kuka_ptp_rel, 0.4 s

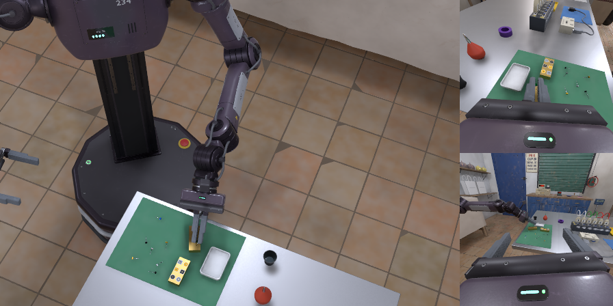R joints 27 98 -69 110 24 52 -115, 433 -280 218, 42 90 -10, 90 -41 12, 110. L joints 7 24 -25 100 -15 -35 -149, 601 102 51, 77 -33 -54, -39 -92 0, 5. Torso joints 754. Camera 1293 -17 1598, -51 14 -85, 24 97 2

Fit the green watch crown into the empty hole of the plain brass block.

L: PTP_REL {A1 0.05, A2 -0.19, A3 -0.45, A4 -0.33, A5 0.58, A6 0.14, A7 -0.33}
L: GRIP(6.4)
